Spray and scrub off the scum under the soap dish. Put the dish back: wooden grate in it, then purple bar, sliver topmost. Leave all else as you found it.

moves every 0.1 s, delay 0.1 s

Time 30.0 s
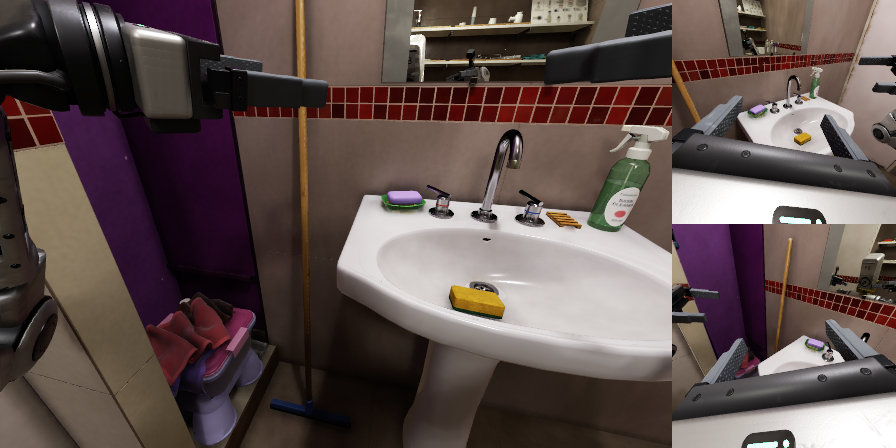C527 R551494309450507586582472550110e605557273 L489500322576507565563518424110e412559296 E507526

hold
R500498500 L500498500
R500494500e500494500 L500494500e500494500
R500488500e500488500 L500488500e500488500
R500482500e500483500 L500482500e500482500
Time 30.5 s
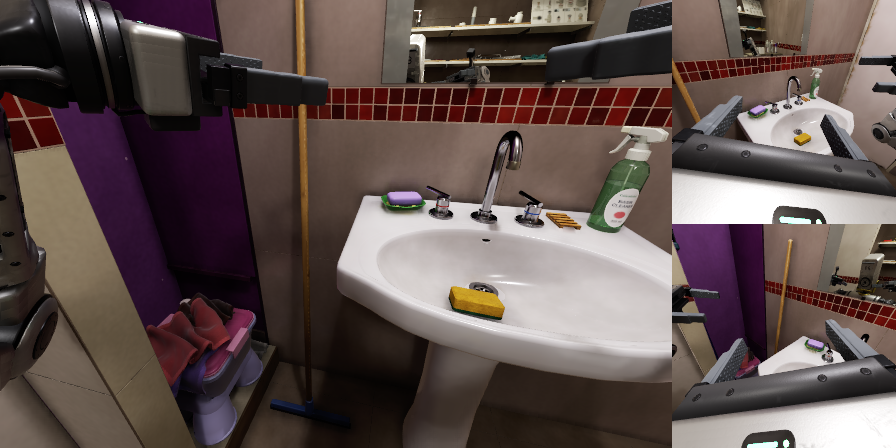C527 R551494309450507586582472550110e605556273 L489500322576507565563518424110e412558296 E507526

R500478500e500478501 L500477500e500478501
R500475500e500474501 L500474500e501475502
R500477500e500476501 L500477500e501477501
R500479500e500479500 L500480500e500480500
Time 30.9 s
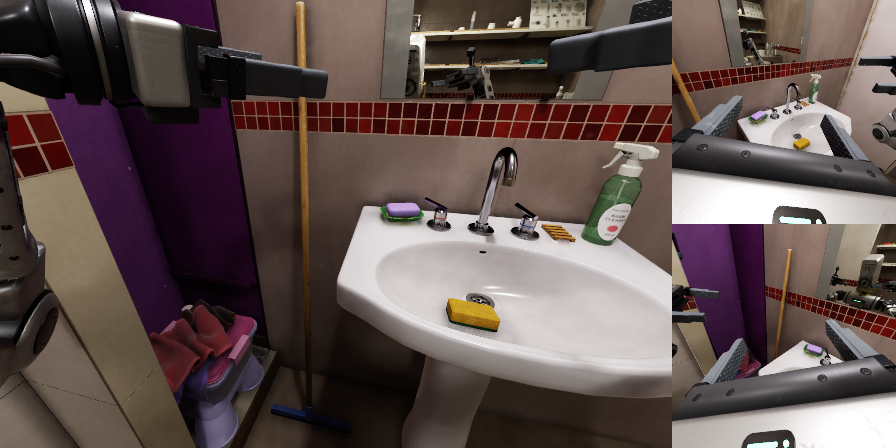C527 R551493309450507586582472550110e605556274 L489498322576507565563518424110e412558296 E507526

R500480500e500480500 L500480500e500480500
R500480500e500481500 L500480500e500480499
R500478500e500478500 L500479500e500479500
R500479500e500479500 L500479500e500479500
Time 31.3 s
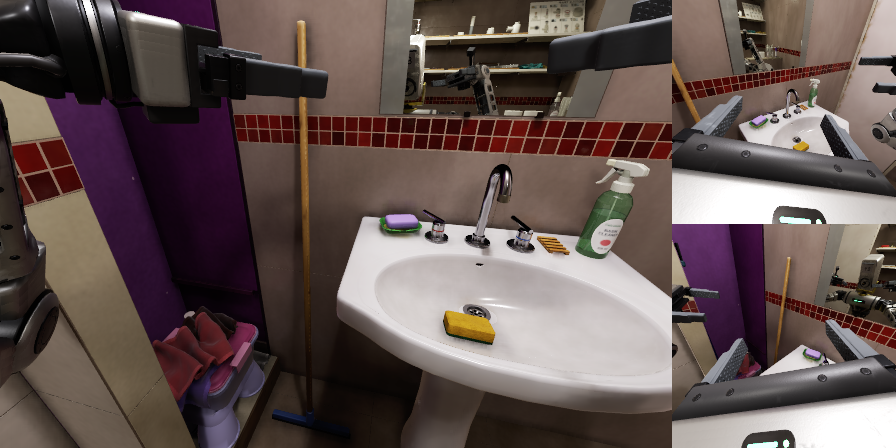C527 R551492309450507586582472550110e604556274 L489498322576507565563518424110e412558296 E507526

R500480500e500479500 L500479500e500479500
R500481500e500481499 L500481500e499481499
R500479500e500479500 L500479500e500479499
R500478500e500478500 L500478500e500478500
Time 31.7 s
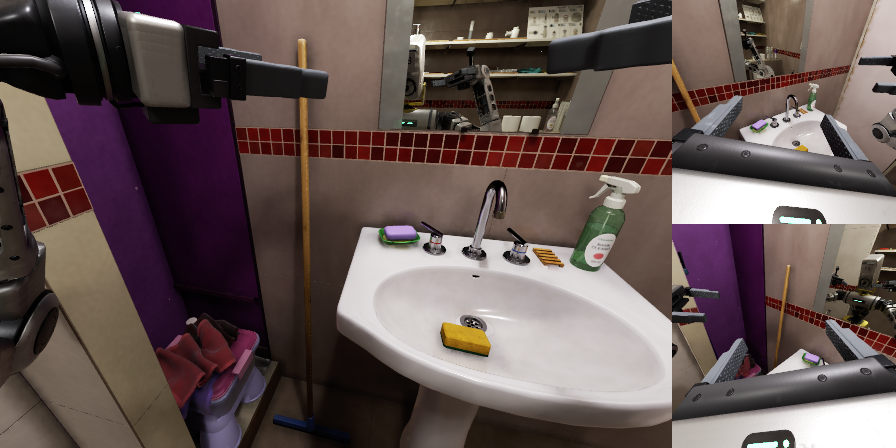C527 R551493309450507586582472550110e605555274 L489499322576507565563518424110e412557296 E507526

R500479500e500479500 L500479500e500479500
R500479500e500479500 L500480500e500480500
R500479500e500479500 L500479500e500479500
R500480500e500480500 L500479499e500480500
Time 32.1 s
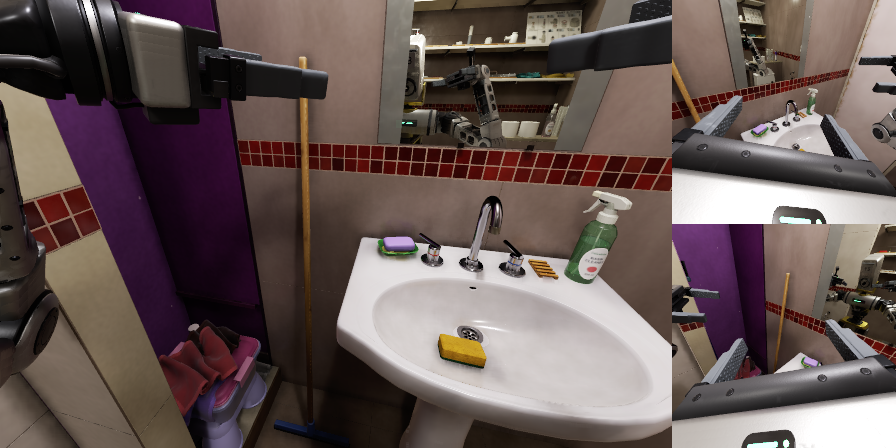C527 R551493309450507586582472550110e605556274 L489498322576507565563518424110e412558296 E507526

R500483500e500484499 L500483500e499483498
R500488500e500489498 L500489500e498489497
hold
hold
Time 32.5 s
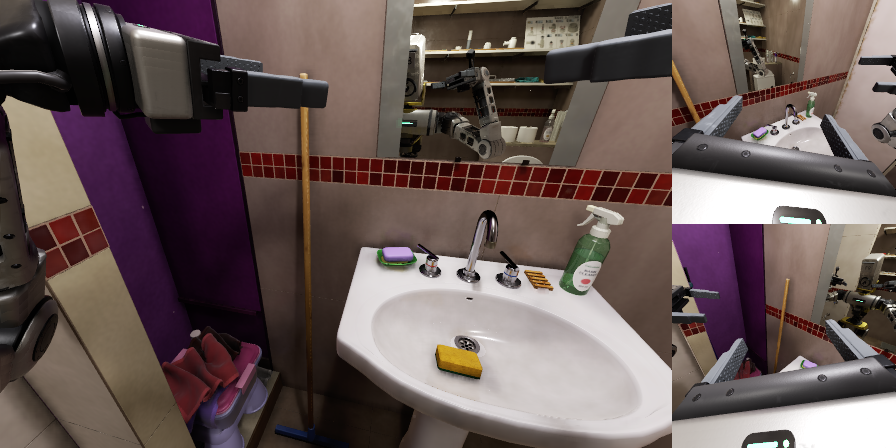C527 R551495309450507586582472550110e604557273 L489501322576507564563518424110e412559296 E507526

hold
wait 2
L500499500
B500500496
B500500489
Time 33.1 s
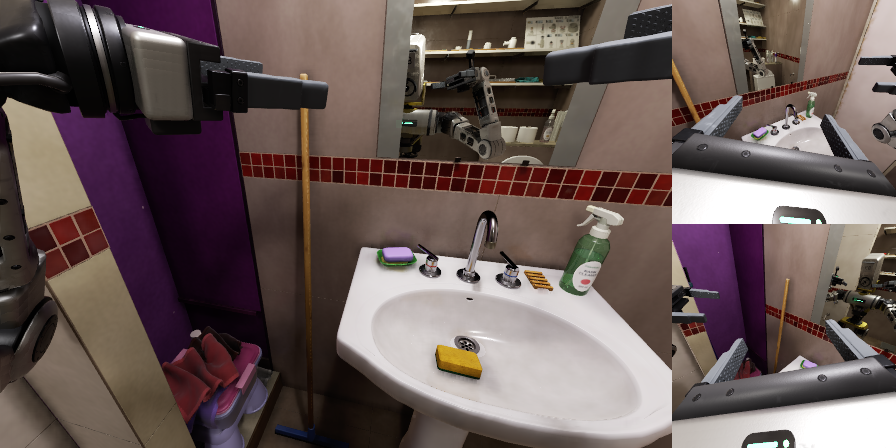C527 R551494309450507586582472550110e605557273 L489500322576507565563518424110e412559296 E507526

B500500480
R501500499 B500500471
L501500500 B500500462
B500500455
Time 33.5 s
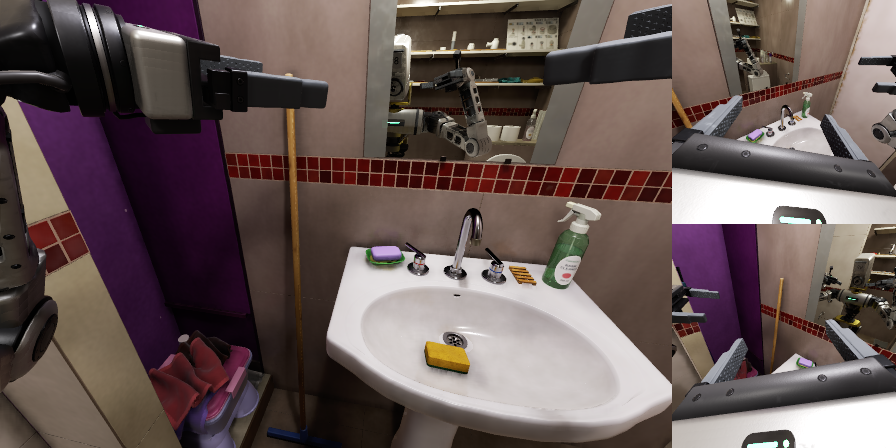C527 R551494309450507586582471550110e605557273 L489500322576507565563518424110e412559296 E507526

R501500500 B501500448
B501500441
B500500434
L501499500 B500500429
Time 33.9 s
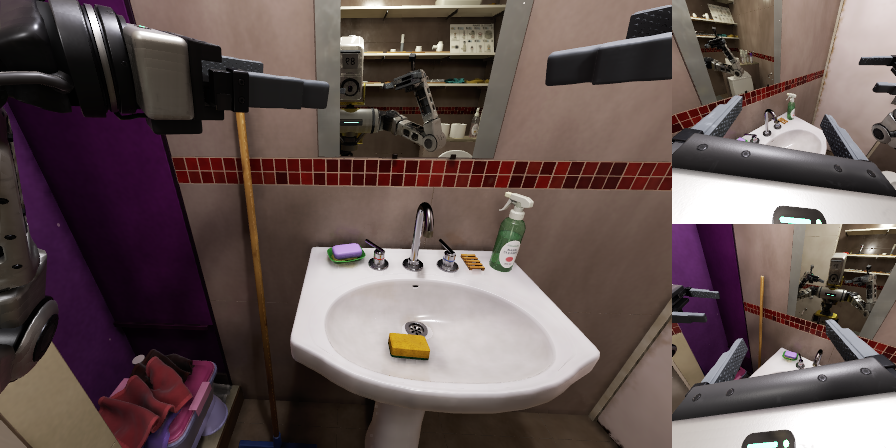C527 R551495309450507586582472550110e605557273 L489500322576507564563518424110e412559296 E507526

R501499499 B500500425
B501500421
B501500418
B501500417
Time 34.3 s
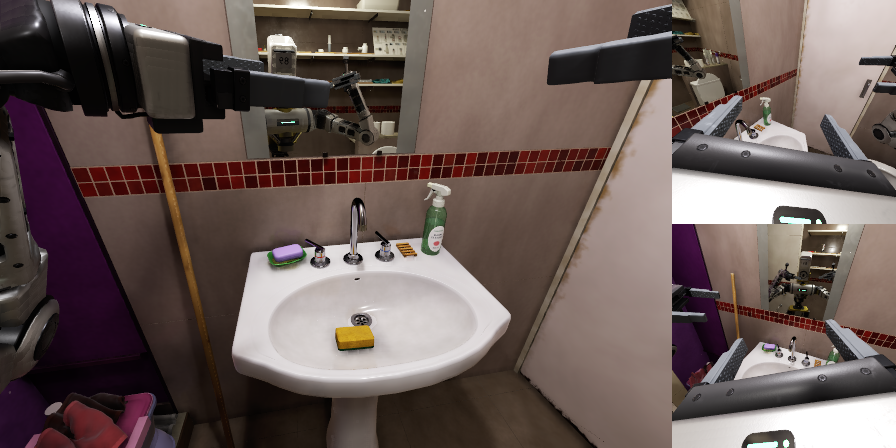C527 R552494309450507586582472550110e607557270 L489500322576507564563518424110e415559299 E507526

B500500416
B500500416
B500500417
B501500420
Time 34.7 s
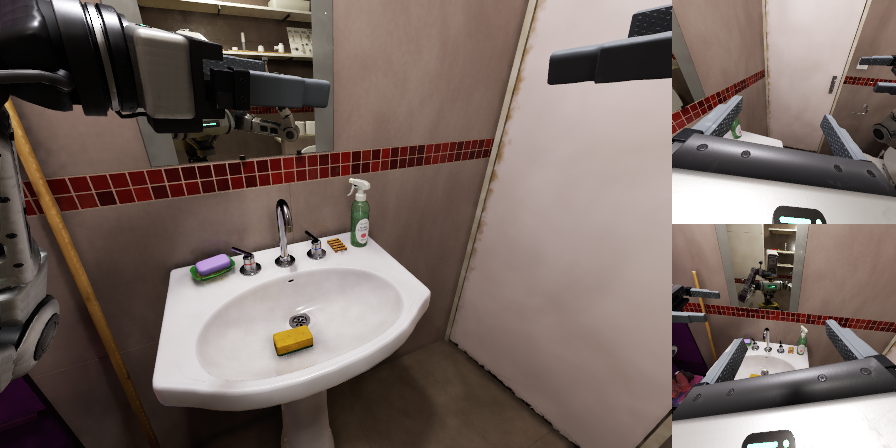C527 R552494309450507586582472550110e605557273 L489500322576507564563518424110e412559296 E507526

B501500423
B501500426
B500500431
B500500437
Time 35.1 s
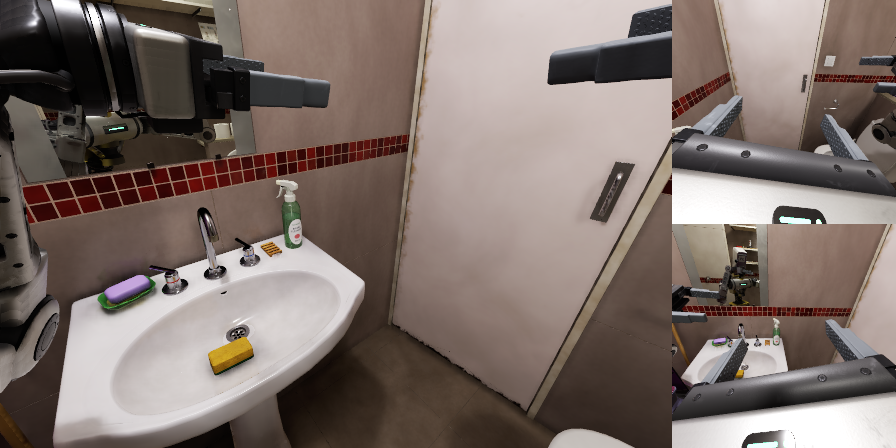C527 R552494309450507586582472550110e605557273 L489500322576507564563518424110e412559296 E507526

R499500500 B500500443
B500500450
B500500457
B501500466
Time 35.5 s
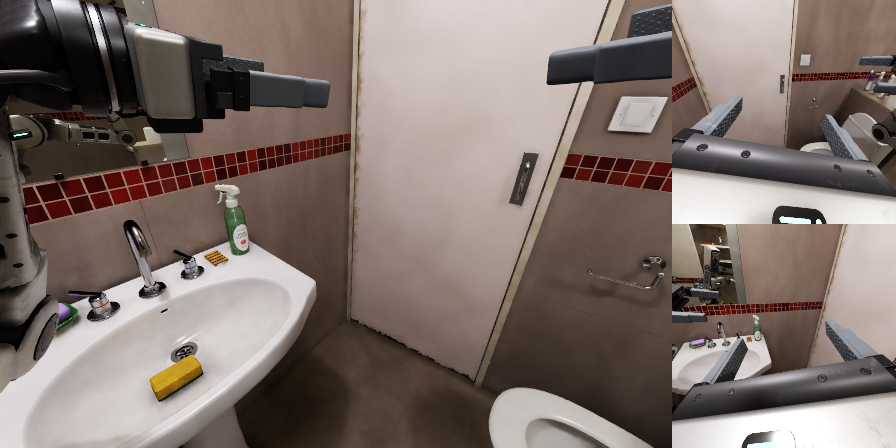C527 R551494309450507586582472550110e605557273 L489500322576507565563518424110e412559296 E507526

R499500500 L499500500 B501500474
R499500501 B500500483
L498500500 B500500491
B502500502
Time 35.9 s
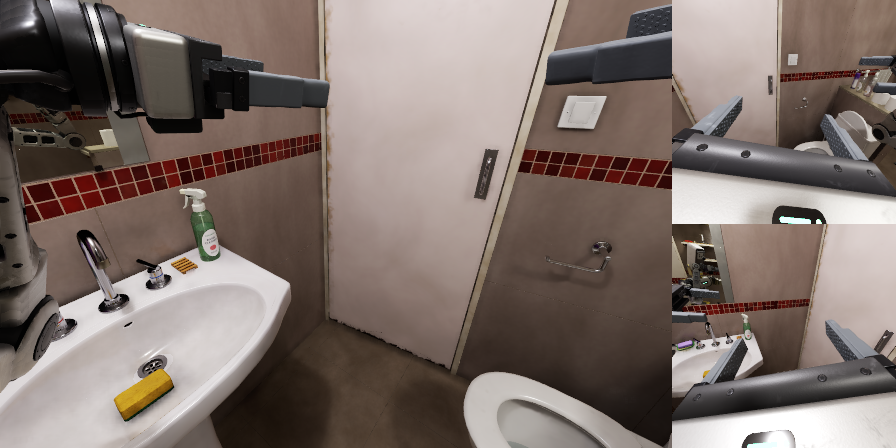C527 R551494309450507586582472550110e605557273 L489500322576507565563518424110e412559296 E507526

R499500501 B508500514
L500501501 B516500526
B524501538
L499501501 B530501549
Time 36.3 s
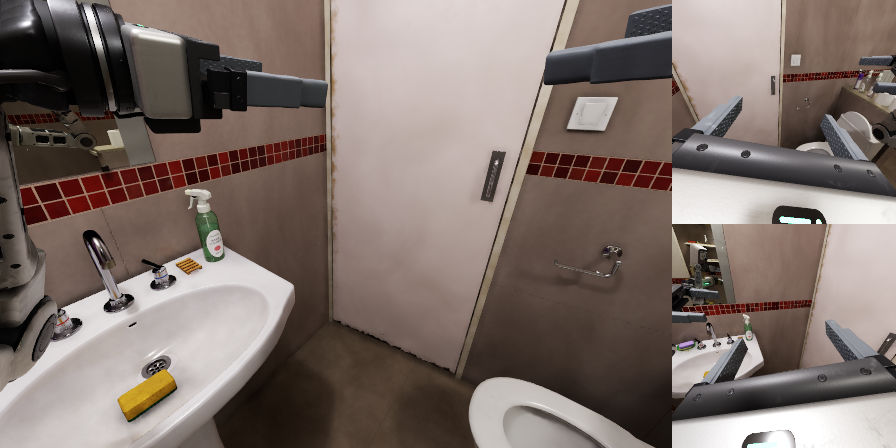C527 R551494309450507586582471550110e604557277 L489500322576507565563518424110e410559296 E507526

R499500501 B536502559
R499500501 B541502566
B544503572
R499501501 B547503577
